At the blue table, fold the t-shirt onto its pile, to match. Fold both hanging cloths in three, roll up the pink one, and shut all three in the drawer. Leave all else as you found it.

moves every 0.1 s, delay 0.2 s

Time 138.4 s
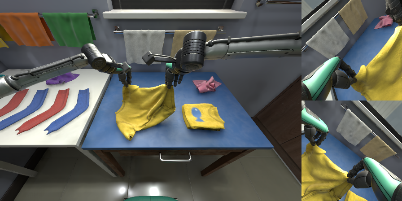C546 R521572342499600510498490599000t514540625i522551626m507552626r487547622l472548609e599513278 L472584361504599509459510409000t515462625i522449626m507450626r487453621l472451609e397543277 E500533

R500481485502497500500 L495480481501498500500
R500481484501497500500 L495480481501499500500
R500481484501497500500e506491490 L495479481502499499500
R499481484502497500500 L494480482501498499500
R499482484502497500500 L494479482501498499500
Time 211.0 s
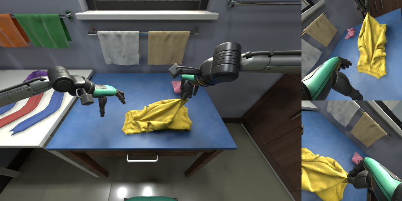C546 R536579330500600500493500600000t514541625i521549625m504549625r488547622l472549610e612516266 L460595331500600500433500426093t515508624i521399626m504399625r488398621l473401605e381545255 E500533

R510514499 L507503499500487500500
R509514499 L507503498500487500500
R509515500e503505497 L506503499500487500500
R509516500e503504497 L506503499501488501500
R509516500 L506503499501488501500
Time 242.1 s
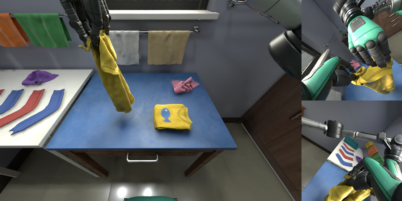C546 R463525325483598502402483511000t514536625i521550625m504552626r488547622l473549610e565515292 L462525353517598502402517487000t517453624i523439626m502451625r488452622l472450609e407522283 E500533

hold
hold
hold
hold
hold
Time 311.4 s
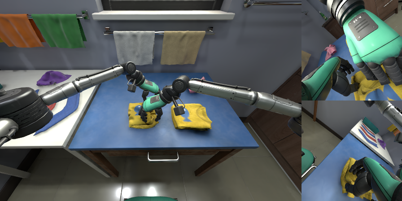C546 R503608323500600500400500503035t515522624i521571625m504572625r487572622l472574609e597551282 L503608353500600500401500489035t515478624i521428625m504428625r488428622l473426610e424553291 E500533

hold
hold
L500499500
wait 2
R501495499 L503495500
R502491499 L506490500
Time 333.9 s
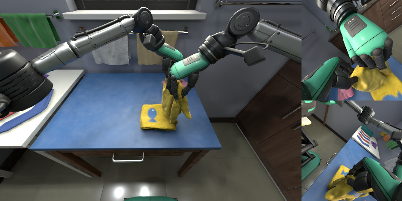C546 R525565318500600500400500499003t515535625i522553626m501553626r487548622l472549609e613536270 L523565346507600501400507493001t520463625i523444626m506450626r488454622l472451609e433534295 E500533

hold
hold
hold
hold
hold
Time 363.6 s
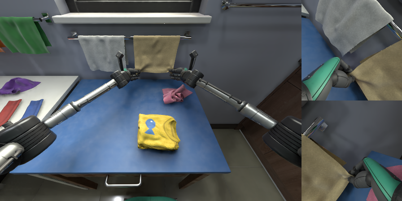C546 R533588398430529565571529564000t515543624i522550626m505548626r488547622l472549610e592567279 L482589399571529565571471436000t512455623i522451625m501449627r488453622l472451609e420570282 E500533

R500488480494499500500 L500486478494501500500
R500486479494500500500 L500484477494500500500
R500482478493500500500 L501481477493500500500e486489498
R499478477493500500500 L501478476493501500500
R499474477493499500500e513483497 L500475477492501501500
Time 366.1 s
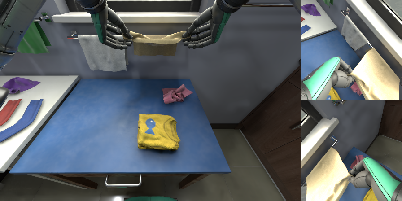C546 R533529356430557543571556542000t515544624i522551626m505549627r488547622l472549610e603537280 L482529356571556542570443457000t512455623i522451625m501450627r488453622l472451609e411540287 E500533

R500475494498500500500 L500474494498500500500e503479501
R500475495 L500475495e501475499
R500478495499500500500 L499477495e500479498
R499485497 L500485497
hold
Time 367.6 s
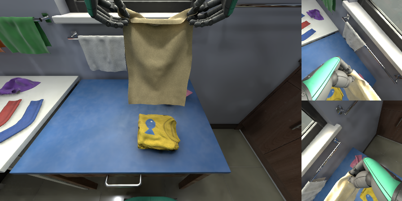C546 R533514352430558541571558540000t515544624i522551626m505549627r488547622l472549610e598528282 L482514352571558541570442459000t512455623i522451625m501450627r488453622l472451609e413528288 E500533

hold
hold
hold
hold
hold
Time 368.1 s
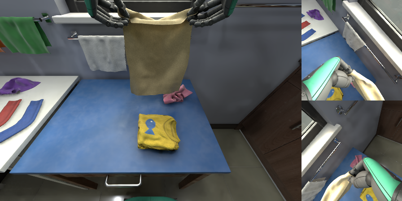C546 R533514352430558541571558540000t515544624i522551626m505549627r488547622l472549610e598528282 L482514352571558541570442459000t512455623i522451625m501450627r488453622l472451609e413528288 E500533

hold
hold
B500501500
B500508500
B499521500
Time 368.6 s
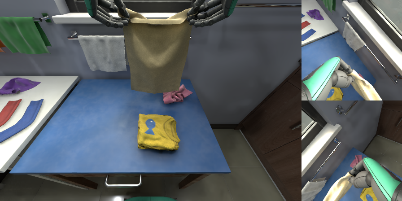C546 R533514352430558541571558540000t515544624i522551626m505549627r488547622l472549610e598528282 L482514352571558541571442459000t512455623i522451625m501450627r488453622l472451609e413528288 E500533

B498535500
R493498499 B497545500
B497553500
B497556500
B497555500
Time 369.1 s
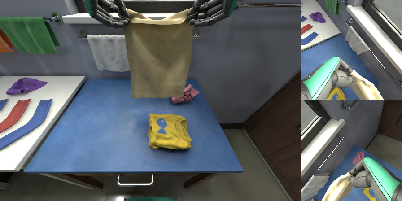C546 R533514352429558541571558540000t515544624i522551626m505549627r488547622l472549610e598528282 L482514352571558541571442459000t512455623i522451625m501450627r488453622l472451609e413528288 E500533

B497550500
B497542500
B498529500
B499515501
B497509500
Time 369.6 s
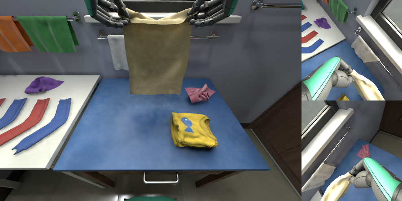C546 R533514352430558541571557540000t515544624i522551626m505549627r488547622l472549610e601528282 L482515352571557541570442459000t512455623i522451625m501450627r488453622l472451609e416528288 E500533

L506500501499500501500 B492513500
B485524499
B479534499
B476540499
B475541499
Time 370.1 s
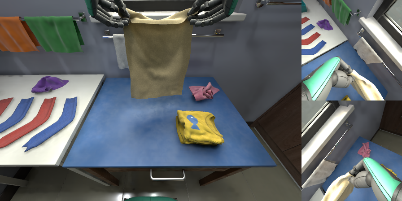C546 R533515352429558541571558540000t515544624i522551626m505549627r488547622l472549610e599527283 L483515352570559540571442460000t512455623i522451625m501450627r488453622l472451609e414528288 E500533

B476538499
B479533498
B485524499
B492513499
hold
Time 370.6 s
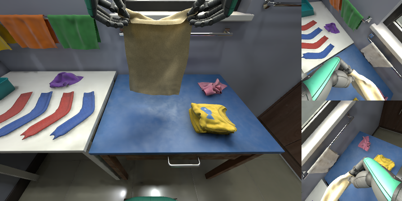C546 R533514352430558541571558540000t515544624i522551626m505549627r488547622l472549610e599528283 L482515352571558540571442459000t512455623i522451625m501450627r488453622l472451609e414528288 E500533

hold
hold
hold
hold
hold
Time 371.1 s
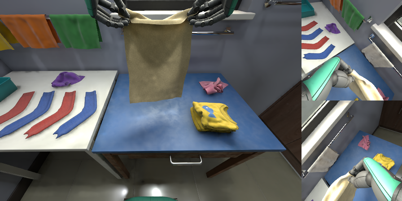C546 R533515352430558541571558540000t515544624i522551626m505549627r488547622l472549610e598528282 L483515352571558540571442459000t512455623i522451625m501450627r488453622l472451609e413528288 E500533

hold
L501500500
hold
hold
hold
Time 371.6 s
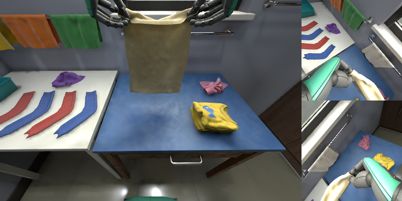C546 R533514352430558541571558540000t515544624i522551626m505549627r488547622l472549610e598528282 L482515352571558540571442459000t512455623i522451625m501450627r488453622l472451609e413528288 E500533

hold
hold
hold
hold
hold
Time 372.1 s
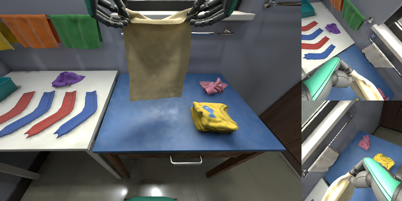C546 R533514352430558541571558540000t515544624i522551626m505549627r488547622l472549610e598528282 L482515352571558540571442459000t512455623i522451625m501450627r488453622l472451609e414528288 E500533

hold
hold
hold
hold
hold
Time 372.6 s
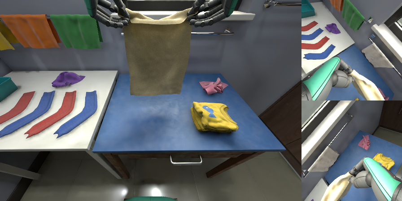C546 R533514352430558541571558540000t515544624i522551626m505549627r488547622l472549610e598528282 L482515352571558540571442459000t512455623i522451625m501450627r488453622l472451609e414528288 E500533

hold
hold
hold
hold
hold
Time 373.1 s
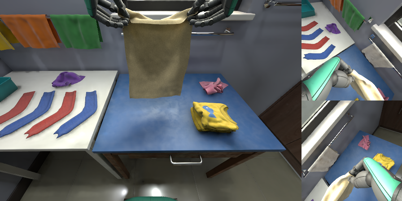C546 R533514352430558541571558540000t515544624i522551626m505549627r488547622l472549610e598528282 L482514352571558540571442459000t512455623i522451625m501450627r488453622l472451609e414528288 E500533

hold
hold
hold
hold
hold
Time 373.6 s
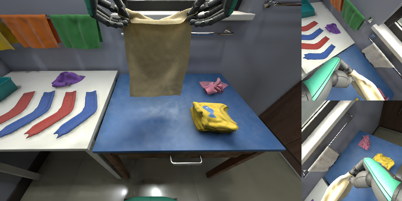C546 R533514352430558541571558540000t515544624i522551626m505549627r488547622l472549610e598528282 L482515352571558540571442459000t512455623i522451625m501450627r488453622l472451609e414528288 E500533

hold
hold
hold
hold
hold
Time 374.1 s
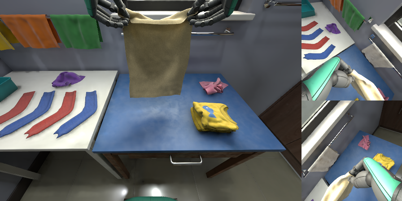C546 R533514352430558541571558540000t515544624i522551626m505549627r488547622l472549610e598528282 L482515352571558540571442459000t512455623i522451625m501450627r488453622l472451609e414528288 E500533

hold
hold
hold
hold
hold
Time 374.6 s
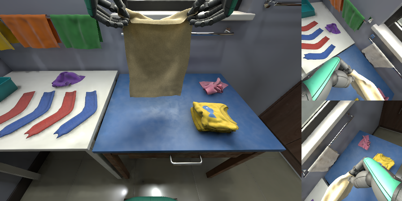C546 R533514352430558541571558540000t515544624i522551626m505549627r488547622l472549610e598528282 L482515352571558540571442459000t512455623i522451625m501450627r488453622l472451609e414528288 E500533

hold
hold
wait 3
R496502512502500500500 L496502512502500500500
R492504524503500500500 L492504524503500500500
R489507530503500499500 L489507530504499501500
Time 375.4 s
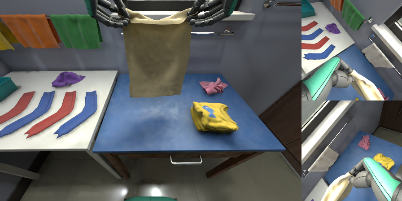C546 R533514353430558541571558541000t515544624i522551626m505549627r488547622l472549610e598528282 L482514353571558540571442459000t512455623i522451625m501450627r488453622l472451609e414528288 E500533

R489507530504501499500 L490507529504499501500
R491507528504501500500 L491507527504499500500
R493507526504500500500 L492506526504500500500
R494508524504500500500 L494507525504500500500
R495509524504500500500 L495508524504499500500
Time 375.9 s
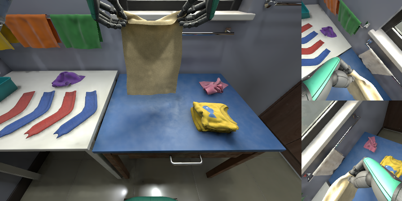C546 R528517366430556544572555543000t515544624i522551626m505549627r488547622l472549610e592528286 L478517366570556544571445457000t512455623i522451625m501450627r488453622l472451609e414530288 E500533

R496510523503501500500 L496510523503499500500
R498510522503501500500 L497510521503500500500
R499510521503500501500e495502502 L498510521503500500500e503502502
R500511521503500501500 L499510521503500500500
R500512521503500501500 L500511521503500499500
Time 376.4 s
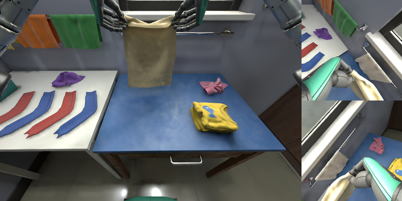C546 R526522380430554548572552547000t515544624i522551626m505549627r488547622l472549610e587530289 L475523379570553547571448453000t512455623i522451625m501450627r488453622l472451609e416532290 E500533

R500514521503500500500 L500513520503500499500
R500514519503500500500 L500514519
R500514516 L500514517502500500500
R500514512 L500514512502500500500
R500514508501500501500 L500514508
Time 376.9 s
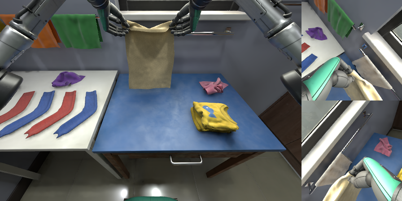C546 R526529390430551549571550549000t515544624i522551626m505549627r488547622l472549610e584532291 L475529390571551549571449451000t512455623i522452625m501450627r488453622l472451609e419534291 E500533

R499513502 L500514502
R501514498 L500514498
R501513496 L500513495
R501513494 L500513494
R499513493 L500514494
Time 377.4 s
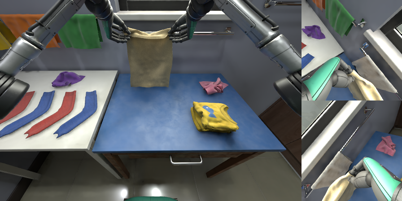C546 R526536392429550550570550550000t515544624i522551626m505549627r488547622l472549610e583536291 L475536392571550550571450450000t512455623i522452625m501450627r488453622l472451609e420538291 E500533

R500514492 L500515493e490507495
R501516491e511507495 L500516491
R500516489500500499500 L499516489
R500517487499500499500 L500517487499500500500
R500517486498500500500 L500517485498500500500
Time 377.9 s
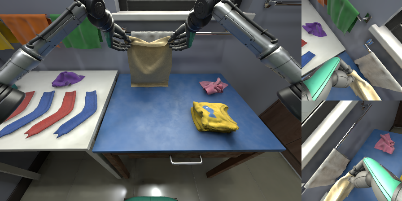C546 R526544389429550550571550550000t515544624i522551626m505549627r488547622l472549610e588541289 L475544389570550550571450450000t512455623i522452625m501449627r488453622l472451609e415542289 E500533

R501518483497500500500 L500518483497500500500
R500518481497500499500 L500519481497500501500
R500519479496501499500 L500519478496500501500
R500520477496501499500 L501520476496499501500
R500521475495500499500 L500520475495499501500
